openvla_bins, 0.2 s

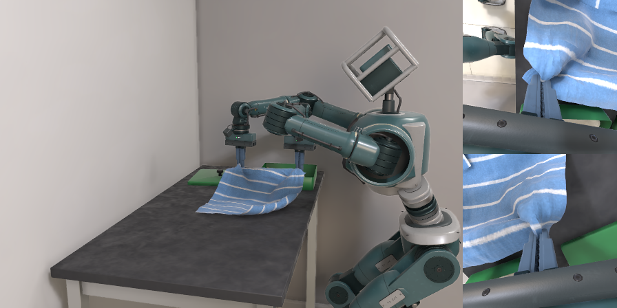R 36 38 1793, 0 98 20, -92 -8 39, 2. L 249 52 1706, 1 98 21, -92 -7 39, 2. Base. Camera 1300, -1 -98 -20

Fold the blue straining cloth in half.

144 109 118 129 148 134 11 127 111 108 128 148 132 0 128 128 128
